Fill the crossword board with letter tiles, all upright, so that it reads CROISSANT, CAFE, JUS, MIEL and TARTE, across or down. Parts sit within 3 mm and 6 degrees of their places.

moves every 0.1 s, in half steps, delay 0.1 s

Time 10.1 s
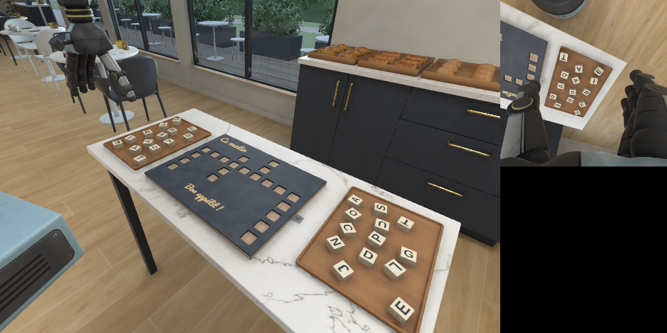C536 R394560431500600499406500535152t500408676i530590678m500590678r470590678e420418346

hold
Ri500503499r500503499
Ri500513494r500513494
Ri500520490r500520490
Ri500528482r500528482
Ri500522485r500522485
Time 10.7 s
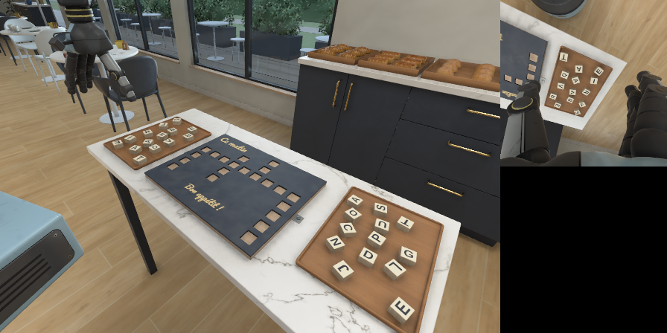C536 R394560431500600499406500535152t500408676i530605672m500590678r470605672e420418346

Ri500515489r500515489
Ri500508494r500508494
hold
hold
R500500500500504500500t500504500m500497500
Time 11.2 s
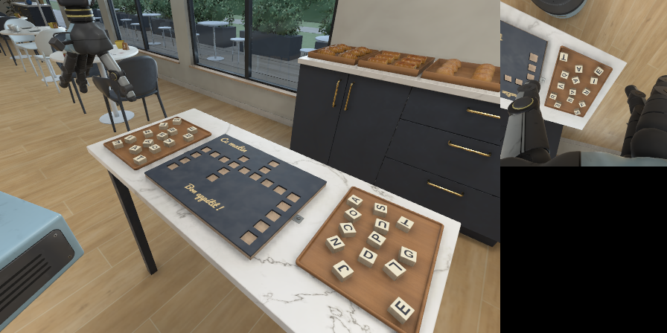C536 R394560431500600499406500535152t500407676i530624658m500590678r470624658e420418346

R498502500500512500500t500507500m500493500
R496506503500526500500t500510500m500490500
R495508505500542500500t500511500m500489500
R491512508500558500500t500510499m500490499
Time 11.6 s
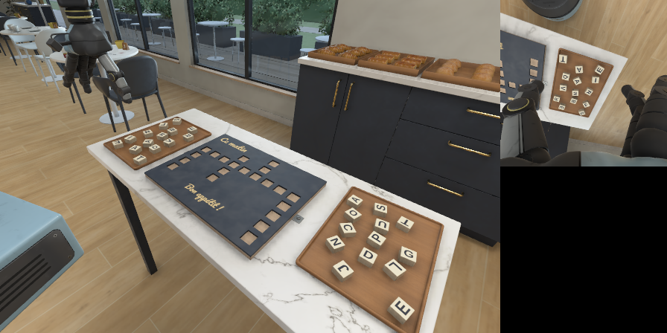C536 R394561431500600499412500548143t500416676i530624658m500581679r470624658e419418346

R489514508500572500500t500508499m500489499
R489518508500580500500t500507499m500489499
R487518508502584500500t500506500m500489500
R487518508502586500500t500507500m500489500
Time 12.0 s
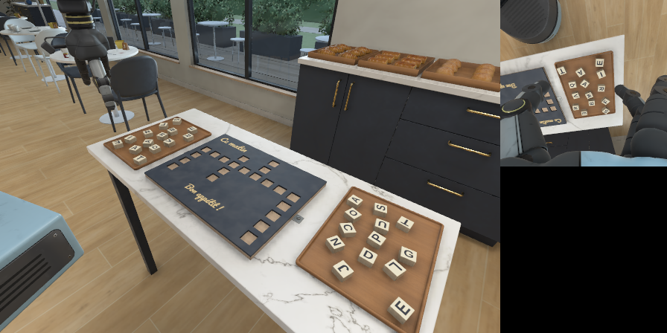C536 R391564433500600499450501587119t500425676i530624658m500568678r470624658e414419349

R487518508500586500500t500507500m500489500
R489518508500586500500t500508500m500489500
R490518510502586500500t500509500m500488500
R488518510502586500500t500509500m500488500
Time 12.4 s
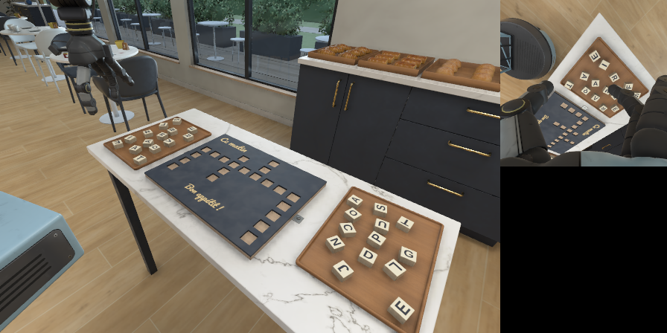C536 R389568435500600499513501599099t500433676i530624658m500555678r470624658e406420352

R485518509500586500500t500509500m500488500
R487518508500586500500t500509500m500488500
R488518510502586500500t500509500m500488500
R488518510502586500500t500509500m500488500
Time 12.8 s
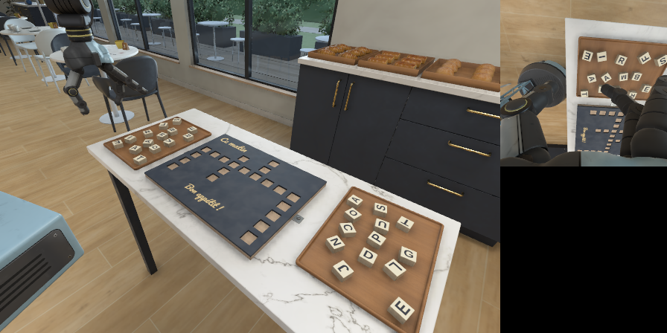C536 R386572437500600500570500571076t500442676i530624658m500541678r470624658e398423355

R488518510502586500500t500509500m500490500
R489518508500586500500t500510500m500495500
R489518508500586500500t500512500m500497500
R488518510502586500500t500512500
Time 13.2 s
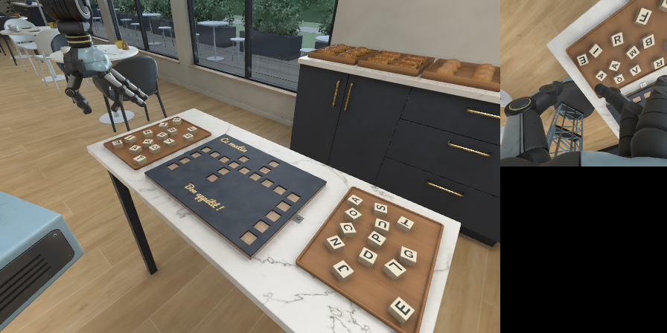C536 R383576439500600499599500514055t500452676i530624658m500531678r470624658e389425357

R488518510502586500500t500512500
R487516508500584500500t500501500m500499500
R489516508500582500500t500501499i500499501m500496499r500499501
R489516508502574500500t500502500i500501499m500500501r500501499
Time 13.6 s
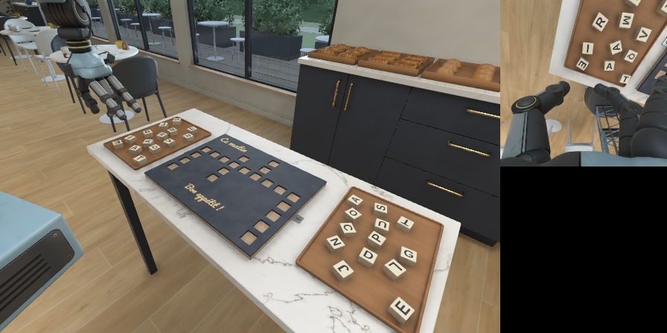C536 R381580441500600499588500453045t500462676i530624658m500530678r470624658e379429359

R491514508502562500500t500505500
R495510505500544500500m500502501
R496506503500528500500t500505500
R498502500500514500500t500502500i500500499m500496499r500500499
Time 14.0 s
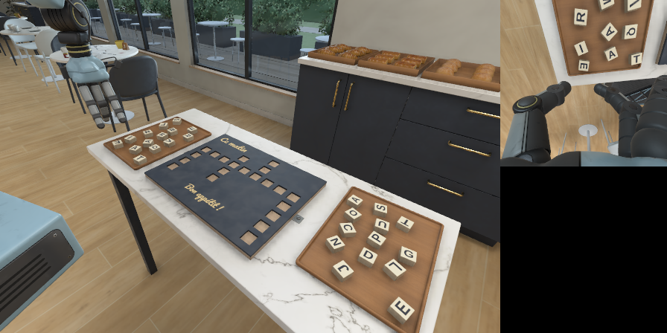C536 R379583443500600500561500421041t500465676i530623659m500530678r470623659e371433360

Rt500502500i500502498m500500499r500502498
Ri500503497r500503497
Rm500502500
Rt500501500
R502506500i500504496r500504496
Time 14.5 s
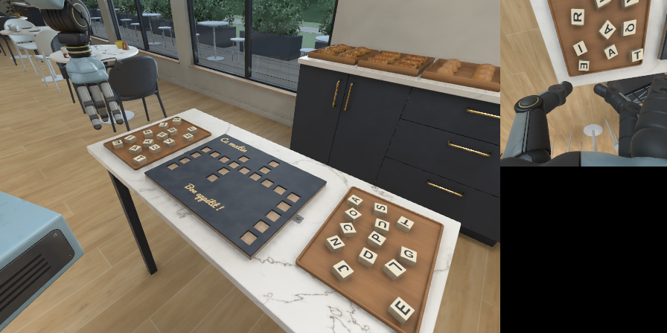C536 R379583443500600500558500419039t500468676i530622660m500529678r470622660e370433360

R506514501
R512532502i500504496r500504496
R519550503i500503497
R523562502
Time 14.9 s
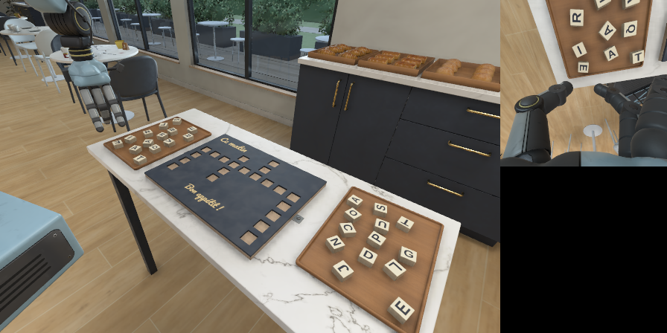C536 R380586443500600500558499419038t500468676i530622660m500530678r470622660e371435363

R523566502
R518554501502498500500
R512536500i500503497
R508516499
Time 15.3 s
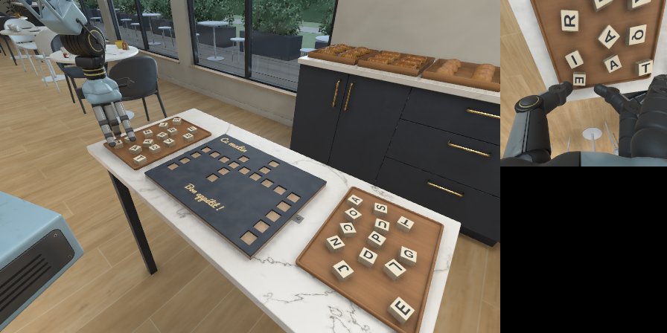C536 R384600443500600500559499419038t500468676i530621660m500530678r470622660e372441370

hold
R500500500i500503497
hold
hold
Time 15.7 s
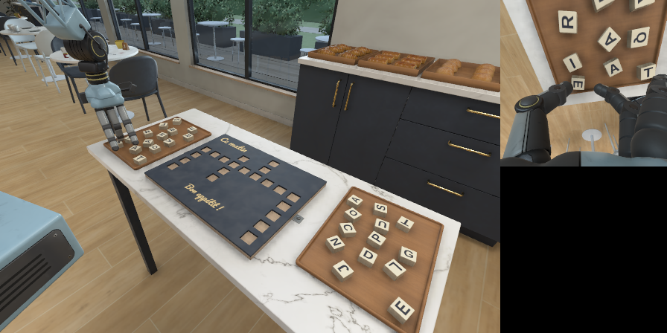C536 R385602443500600500559500419038t500468676i530620662m500530678r470622660e372442372

R499502506i500503497
R496508513
R494514515i500503497
R496520513i500507494
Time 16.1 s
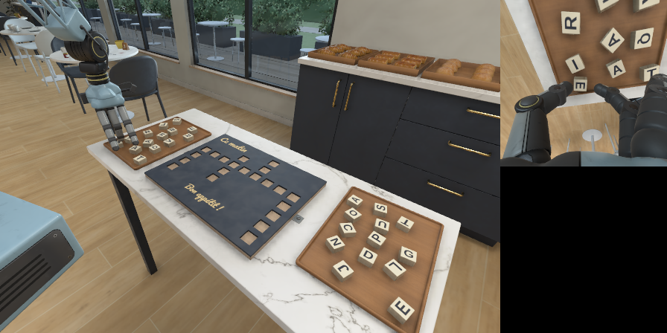C536 R384603445500600500559500419038t500468676i530618663m500530678r470622660e372444373

R499522506
R500520502r500503497
R500514500t500504500m500497500
R500508500t500505500m500496500
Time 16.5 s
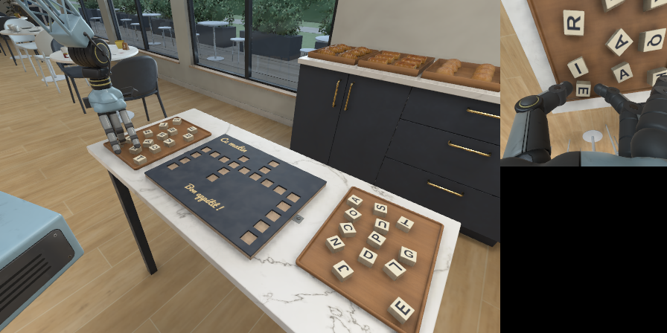C536 R384607446500600500559500419038t500468676i530624658m500530678r470621660e371447376

R500504500t500505500m500496500
Rt500505500m500496500
Rt500505500m500496500
Rt500505500m500496500
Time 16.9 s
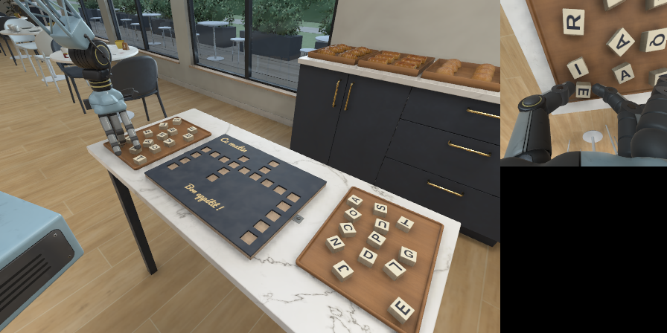C536 R384608446500600500559500419029t500473676i530625657m500526678r470621660e372448376

Rt500505500m500496500
Rt500505500m500496500
R500496500t500505500m500496500
R500488500t500505500m500496500
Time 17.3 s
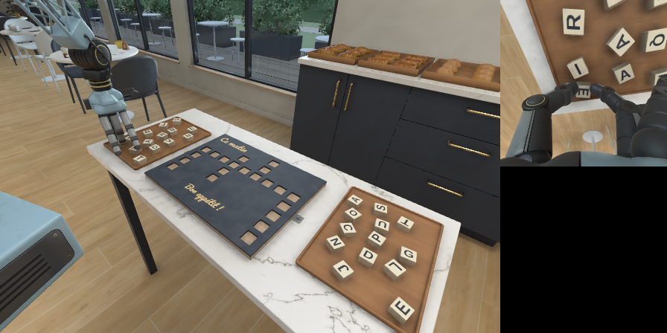C536 R384608446500600500559500419019t500479676i530625657m500521678r470621660e372448376

R504478497500498500500t500502499i500499501m500497499r500503497
R509468494500494500500t500502499i500497503m500497499r500501499
R522462486500480500500t500501500i500500499m500499500r500504496
R538460475498466500500t500504501i500501499m500497501
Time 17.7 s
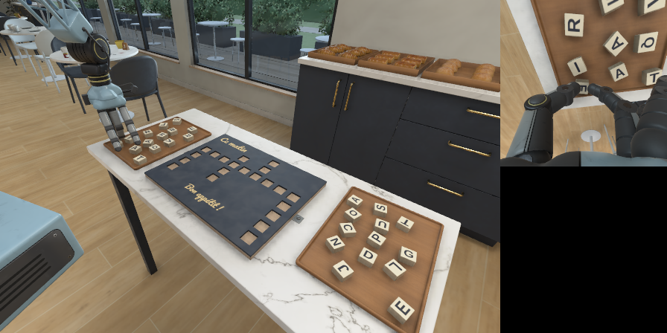C536 R385603446500600500562500422011t500482675i530623658m500517677r470620662e372445374

R562466461498448500500i500502498
R583474449498430500500t500504500m500496500
R590484444500422500500t500505500m500495500
R590494444500422500500t500505500m500495500e600468481
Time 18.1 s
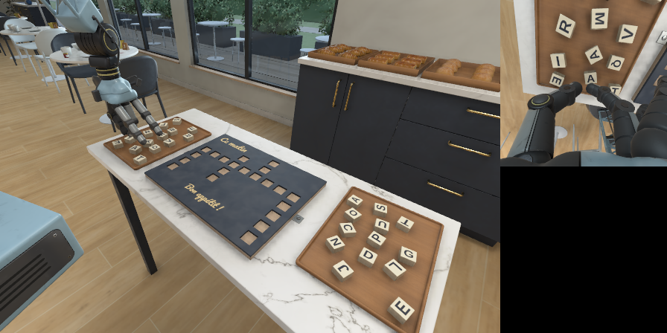C536 R399596437500600500589500455005t500486676i530625657m500514678r470620661e385436369

R588500447498424500500t500505500m500495500
R587502449498426500500m500495500
R584504447498428500500t500503499i500498502m500496499r500504497
R582506448500430498500t500503499i500495504m500495498r500502498
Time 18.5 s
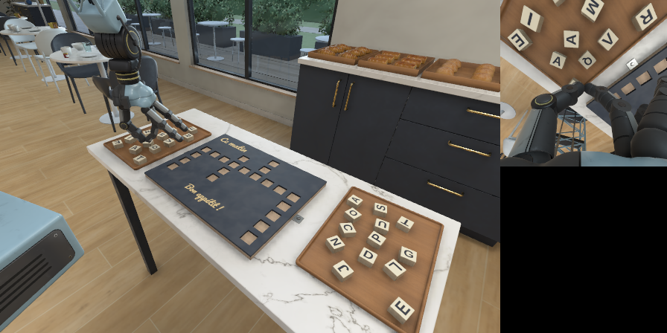C536 R418596426500600500600500510000t500490676i530625657m500510679r470620661e406430365

R583510449500430498500t500504499i500494505r500500499
R579514452498432500500i500495504r500498501
R572514457498438500500i500495504r500495504
R560514461498448500500
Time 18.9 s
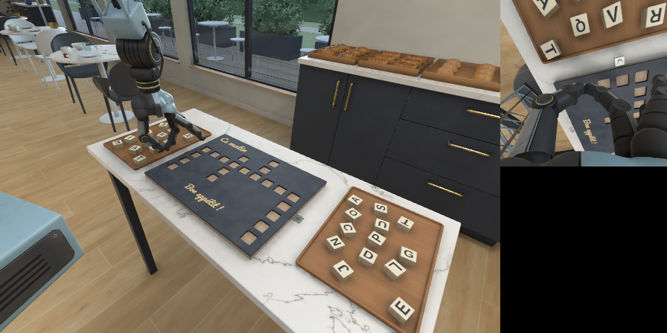C536 R435599415500600500582500558000t500490676i530619662m500510678r470620661e423428361

R540510473500464500500i500496503r500495504
R524508484500480500500t500502498
R511504494m500496498
hold
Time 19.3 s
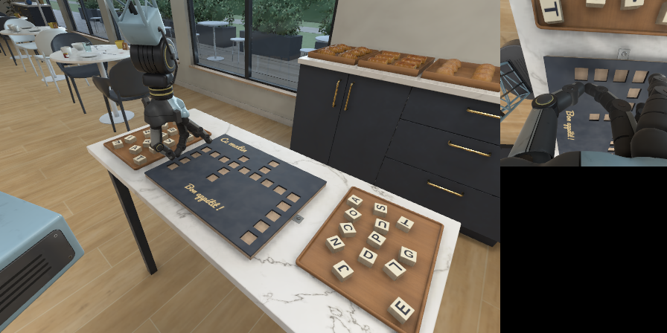C536 R443601410500600500566500575000t500490676i530615665m500510678r470615665e433428359

hold
hold
R500494500t500502499m500497499
R498490500500498500500t500494500i500503498m500505500r500503498
R496482503500496500500t500484500i500508494m500515500r500508494
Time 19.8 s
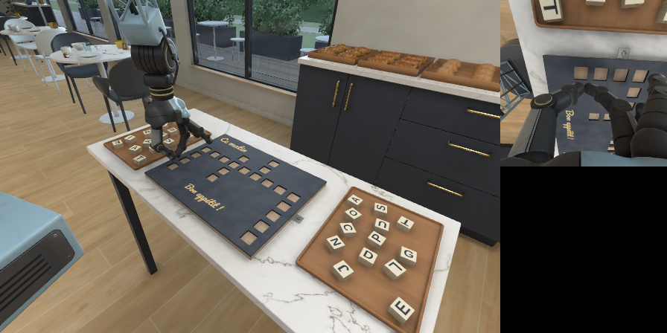C536 R443600410500600500566500575000t500490676i530615665m500510678r470615665e433428358

R491476510500490500500t500478500i500509492m500520500r500509492
R480472524500478500500i500507494r500507494
R466472536500464500500t500489500
R448474551500446500500i500505496
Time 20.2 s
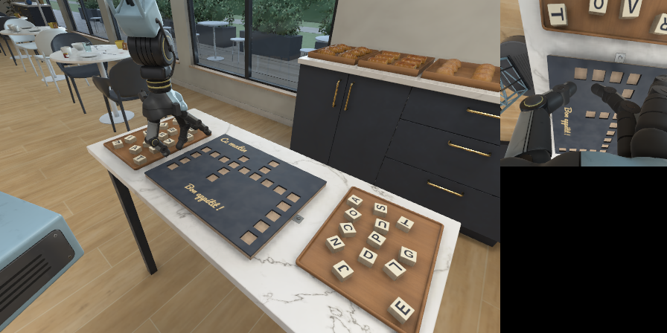C536 R441596413500600500559500581031t500473676i530621660m500527678r470623658e432426356

R436478564500432500500t500499500i500504497m500501500
R429484573500424498500i500502498
R426488577500420500500
R424488578500420500500
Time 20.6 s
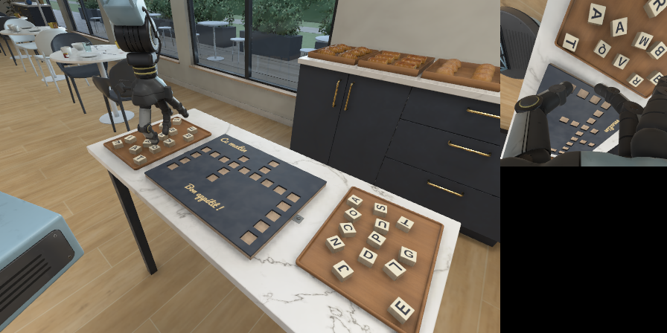C536 R430591423500600500523500597039t500468676i530625656m500530678r470625657e431428358

R429490573500424500500e512530536
R438492563500434500500e514530532
R452494551500448502500i500503497e509526527
R467496534500464502500e503516518
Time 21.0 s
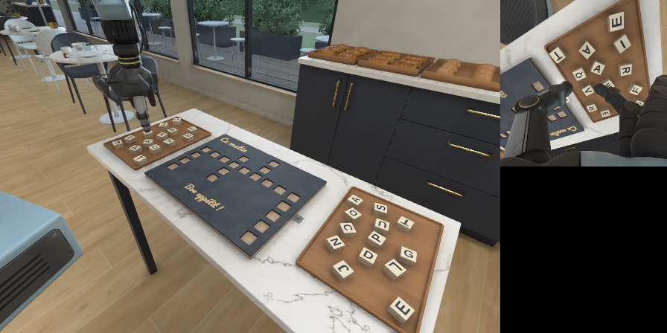C536 R413589441501600499461501592039t500468676i530623659m500530678r470625657e432434366

R481496521502480500500e502508510
R493498507502492500500e503504504
Re502500500
hold
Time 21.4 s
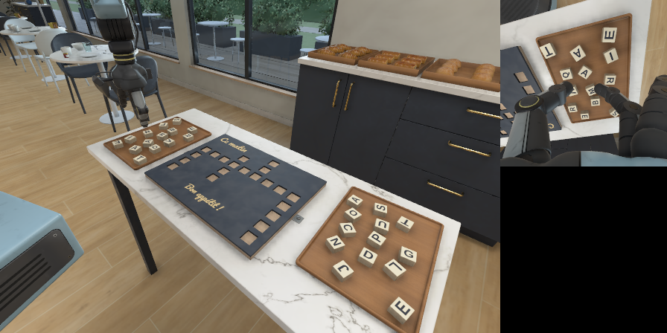C536 R408588446501600500444500583039t500468676i530622659m500530678r470625657e432436369

R500500500
hold
R496502499500508500500
R488504498500518500500
